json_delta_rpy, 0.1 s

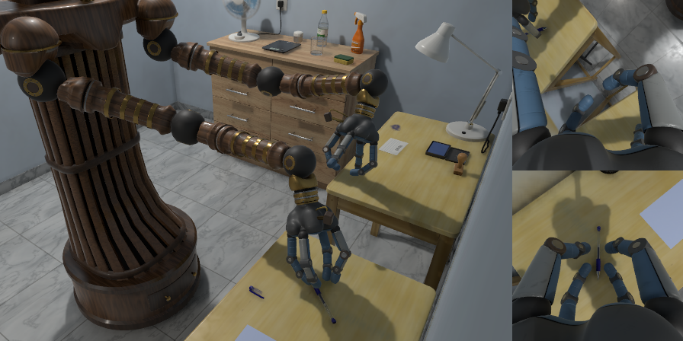R 1007 -188 60, 48 -39 -79, -88 -21 -43, 44, tips 0 -32 179, 32 0 179, 0 32 178, -32 0 179. L 901 170 130, 0 -53 -85, -100 0 0, 32, tips 0 26 163, 143 0 160, 0 -26 163, -146 0 157. Camera 1252 -838 794, -47 70 -54, 83 56 0

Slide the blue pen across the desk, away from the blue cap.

{"right": {"position": {"x": 0.9, "y": -0.3, "z": -7.8}, "rotation": {"roll": 0.0, "pitch": -0.1, "yaw": -0.3}}}
